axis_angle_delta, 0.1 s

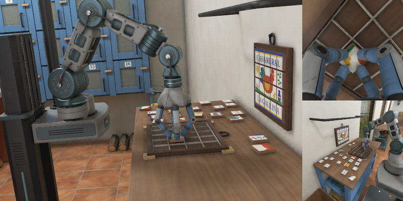R 440 -278 864, 0 0 -100, 100 -2 0, 30, tips 0 -25 156, 25 0 157, 0 24 157, -23 0 157. Base. Camera 354 -1337 1224, 1 97 -22, 100 -3 -8

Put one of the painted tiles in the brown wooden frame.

position: -0.1 0.1 -0.3; rotation: -0.04 -0.15 0.99 0.2; gripper: 1.5; thumb: 0.0 1.0 -0.4; index: -1.8 0.0 -0.9; middle: 0.0 -1.8 -0.9; ring: 1.8 0.0 -0.8
base: 0.0 0.0 0.0
